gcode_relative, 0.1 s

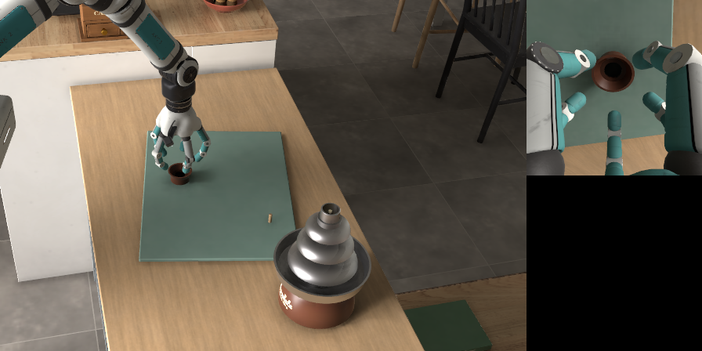R 478 418 860, 0 0 -100, -43 90 0, 71, tips 0 -44 147, 41 -14 146, 26 35 147, -25 35 146, -41 -13 147. Base. Camera 564 -1076 2039, 6 77 -63, 100 -3 6

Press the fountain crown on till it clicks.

G91 G1 X0.0 Y0.0 Z0.0 A0.0 B0.0 C0.0 S70.7
